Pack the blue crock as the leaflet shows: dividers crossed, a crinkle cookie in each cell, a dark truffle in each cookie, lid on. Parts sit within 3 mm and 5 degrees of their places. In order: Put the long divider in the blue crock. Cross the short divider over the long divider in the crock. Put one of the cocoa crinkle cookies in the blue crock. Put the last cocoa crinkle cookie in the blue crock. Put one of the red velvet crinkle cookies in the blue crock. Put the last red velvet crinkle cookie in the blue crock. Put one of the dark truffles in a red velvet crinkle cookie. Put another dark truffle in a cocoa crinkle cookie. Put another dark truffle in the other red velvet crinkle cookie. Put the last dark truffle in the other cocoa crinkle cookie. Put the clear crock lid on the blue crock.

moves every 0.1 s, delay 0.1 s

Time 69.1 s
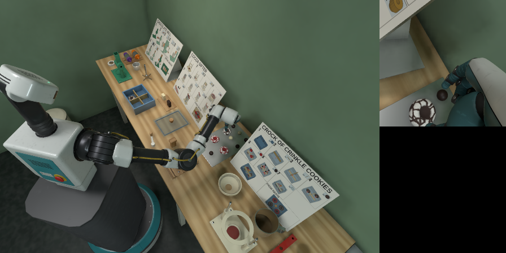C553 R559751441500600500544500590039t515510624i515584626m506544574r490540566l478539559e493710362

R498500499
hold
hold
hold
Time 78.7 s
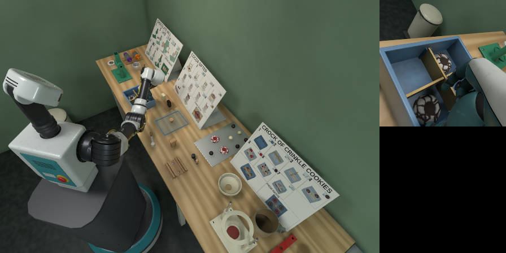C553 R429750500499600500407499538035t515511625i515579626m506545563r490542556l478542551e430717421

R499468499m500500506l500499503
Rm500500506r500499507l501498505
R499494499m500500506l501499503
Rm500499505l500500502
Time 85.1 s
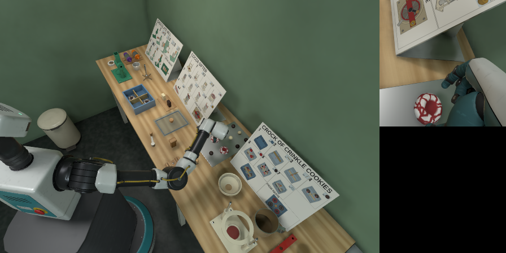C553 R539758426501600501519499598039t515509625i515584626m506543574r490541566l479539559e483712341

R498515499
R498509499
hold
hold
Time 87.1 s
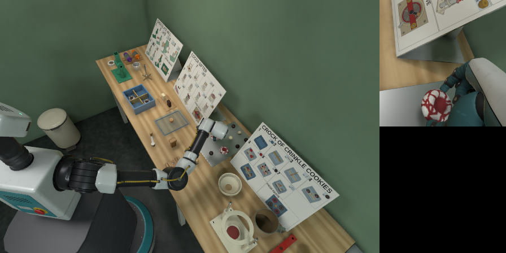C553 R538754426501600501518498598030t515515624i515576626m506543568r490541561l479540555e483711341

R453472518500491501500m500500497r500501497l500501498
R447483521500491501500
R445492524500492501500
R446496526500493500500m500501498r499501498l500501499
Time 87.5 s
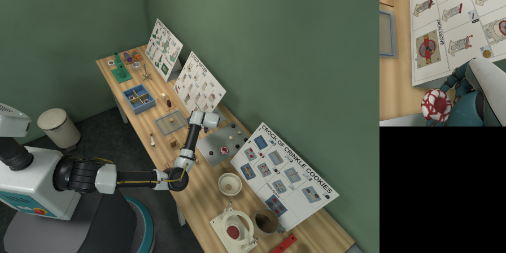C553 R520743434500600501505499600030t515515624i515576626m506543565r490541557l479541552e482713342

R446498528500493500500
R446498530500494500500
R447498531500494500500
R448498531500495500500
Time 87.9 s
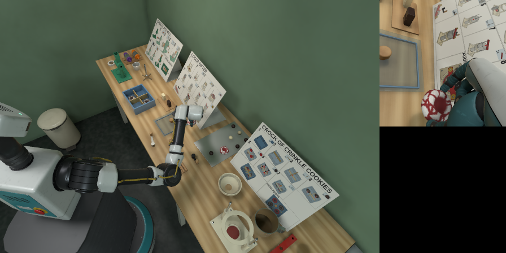C553 R499742446500600501496499600030t515515624i515576626m506544563r490542556l478542551e470724355

R449497531500496500500
R449497531
R448498531500498500500
R448498530
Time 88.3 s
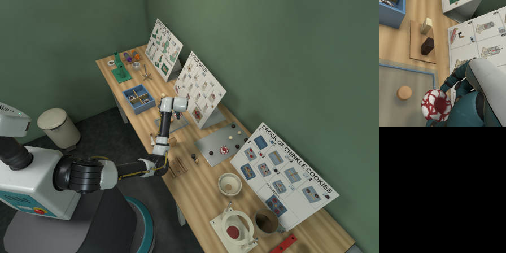C553 R482742457500600501492499600030t515515624i515576626m506544563r490542556l478542551e458728366

R447498529
R446498528
R445498526500501500500
R445498525500502500500
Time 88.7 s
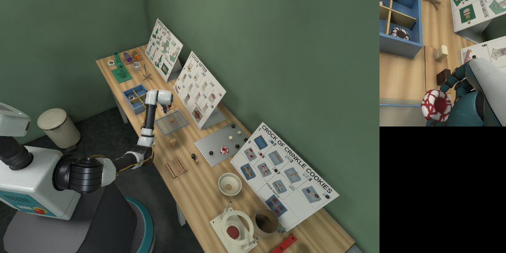C553 R462742469500600501491499600030t515515624i515576626m506544563r490542556l478542551e439730380

R444498524500503500500
R444498523500503499500
R446497522501503499500
R448498520501503500500
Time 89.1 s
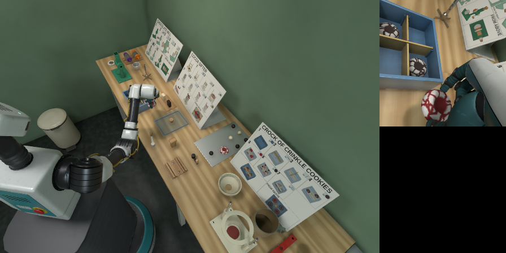C553 R440742479500600501494499600030t515515624i515576626m506544563r490542556l478542551e420728388

R453498518500503500500
R458498516
R466498513500502500500
R473498510
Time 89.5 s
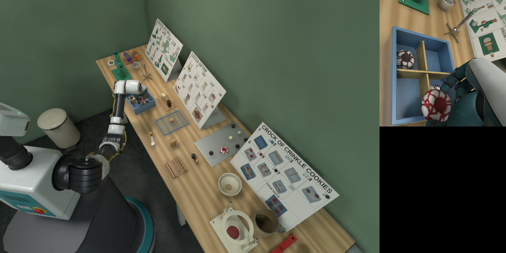C553 R422742487500600500498500600030t515515624i515576626m506544563r490542556l478542551e405723392

R484498505
R493498501
hold
hold
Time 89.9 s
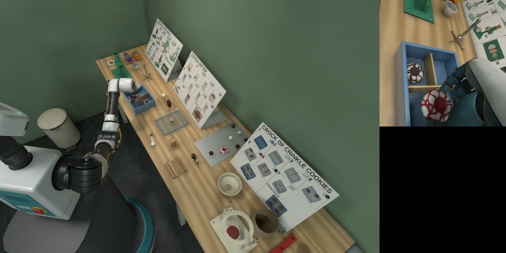C553 R415742490500600500499500600030t515515624i515576626m506544563r490542556l478542551e401721393

hold
R499505500
R500512501501501499500
R500520500
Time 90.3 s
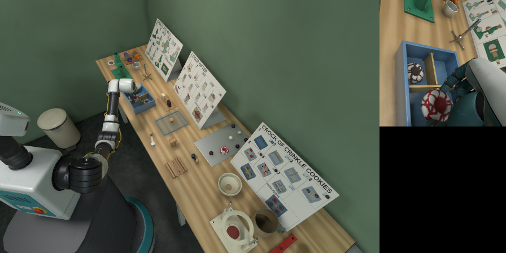C553 R415744491500600501499499600030t515515624i515576626m506544563r490542556l478542551e401721393

R499523500
R499526499
R499524499500500500500
R499520499t499510499m500501500r500501500l500500499
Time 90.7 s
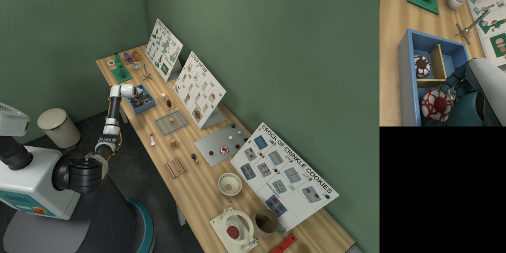C553 R415754491500600501500499600030t515515624i515576626m506544563r490542556l478542551e401724391

R499517499
R499513499
R499508499
R499504499
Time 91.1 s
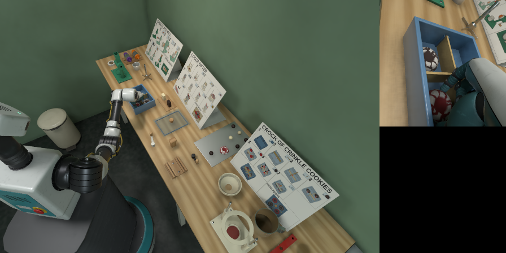C553 R415761491500600501500499600031t514515624i515576626m506545563r490543556l478542551e401726390

R499503499
hold
hold
Rt502510499
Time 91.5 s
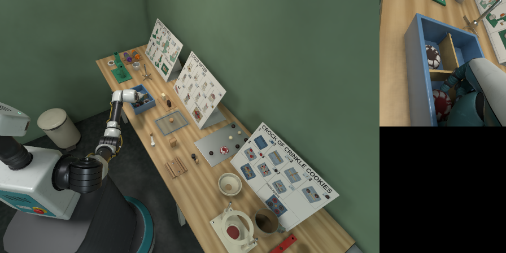C553 R415762491500600501500499600031t514515624i515576626m506545563r490543556l478542551e401726389

hold
hold
Rt500505500i500495500
Rt499500500i500500501
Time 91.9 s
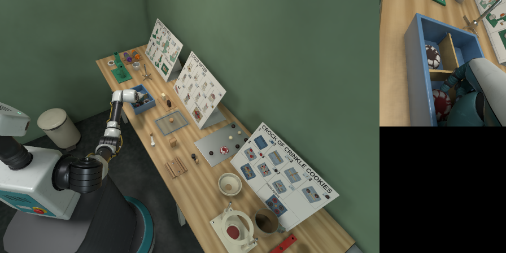C553 R415762491500600501500499600031t515515624i515576626m506545563r490543556l478542551e401726389

Rt499498500i500502500
Rt500497500i501502500
Rt500498500i500501499
hold
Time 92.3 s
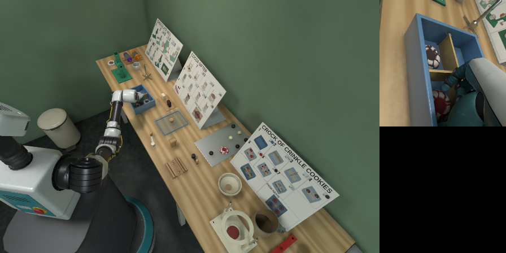C553 R415762491500600501500499600034t514513625i515578626m506545563r490543556l478542551e401726389

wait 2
R499497499t500498500
R499494499
R499489499
R499483499500500500500
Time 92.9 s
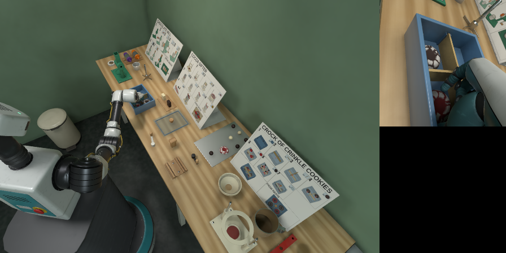C553 R415761491500600501500499600035t514512625i515578625m506545563r490543556l478542551e401726389

R499476499t500498499
R500468499
R500463499
R499461499t500502500i500502500m500499505r500499502l501499504
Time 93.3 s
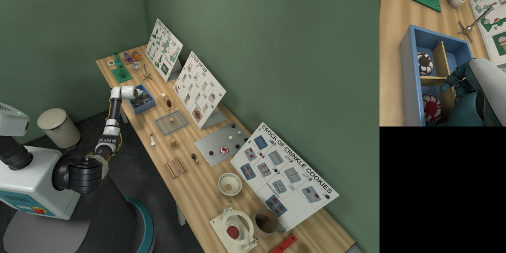C553 R415754491500600501500499600036t514511624i515579625m506545563r490543556l478542551e401724391

R498469499t501503501i500501500m500498507r500498506l500499503
R499482499m500498508r500499504l501498505
R499494499t501502500m500500506l500499503
Rr500500502
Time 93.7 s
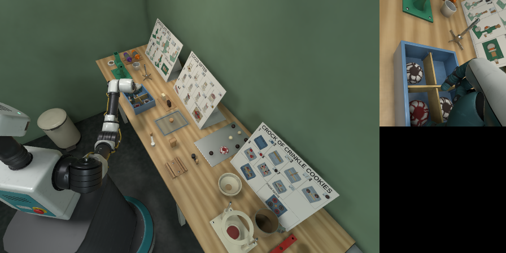C553 R415742491500600501500499600034t515513624i515580625m506543570r490541561l478540554e401721393

Rm500500502l500500502
R501498499t500495500i500505500r500500502
R511498494500504500500m500500501r500500502l501500502
R524498489500508500500r500500502l501500502
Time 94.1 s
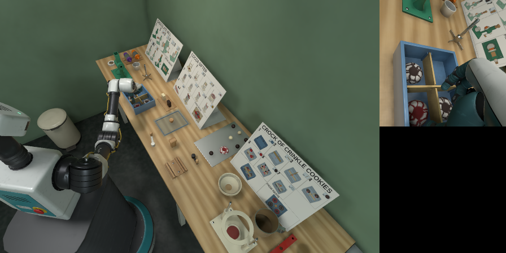C553 R416742491500600501500499600036t515512624i515582625m506543574r490541563l478539557e401721393

R539499483500513500500t500499500r500500502
R548499480500516500500
R553499478500518500500r500499501
R555498477500519500500
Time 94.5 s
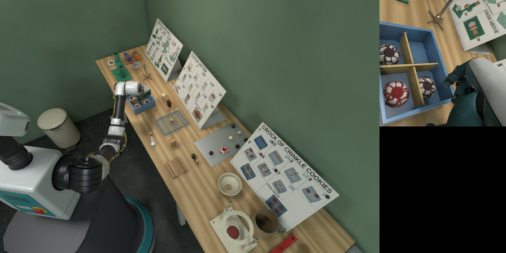C553 R431742484500600501518499598040t515509624i515584625m506544574r490541565l479539559e407725390

R557498477500519500500r500499501
R557498477499519500500
R556498477500519500500
R556498476500520499500
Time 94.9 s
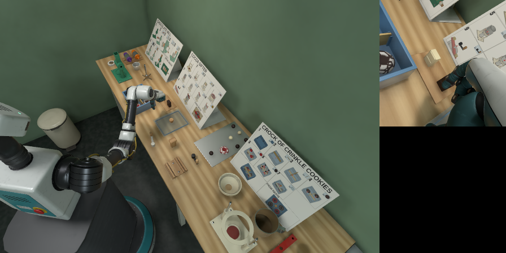C553 R454742475500600501543499590040t515509624i515584625m506544574r490540566l479539559e419730386

R556499475500520499500
R555498475500520500500
R555498473499520500500
R554498471499520500500
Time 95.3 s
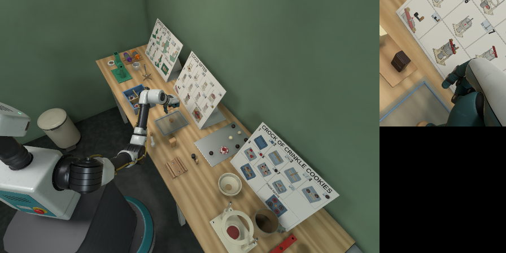C553 R476742465500600501566499575040t515509624i515584625m506544574r490540566l479539559e432731381

R552498469500520500500
R551498466500520500500
R549498465500520499500
R549497463499520499500
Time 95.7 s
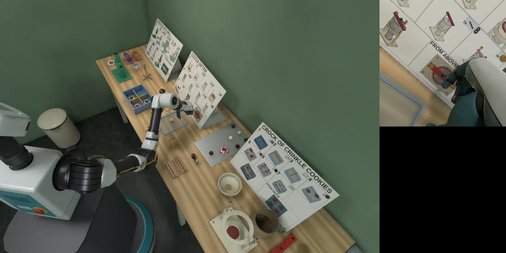C553 R497742453500600501584500555040t515509624i515584625m506544574r490540566l479539559e446731374

R548498462499520500500
R547498461500519500500
R547498459500519500500
R545498458500519500500
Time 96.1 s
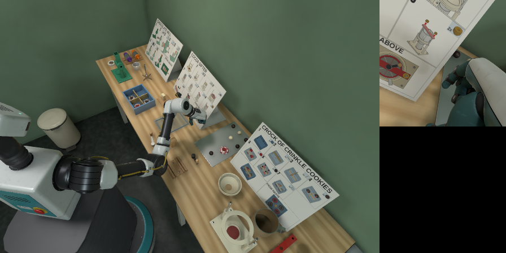C553 R519743436500600501596500528040t515509624i515584625m506544574r490540566l479539559e462727362

R545499458500519500500
R545501458500518500500
R543504460499517500500
R541507461499516499500
